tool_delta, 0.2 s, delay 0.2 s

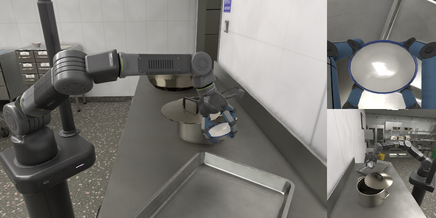R 200 391 707, 39 91 -10, -80 29 -53, 75, tips 0 -47 146, 39 0 146, 0 44 146, -40 -1 146. Camera 557, 0 39 92, 100 1 0

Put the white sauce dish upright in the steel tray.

R550590565474475500485t500504499i498500500m500494499r503501499
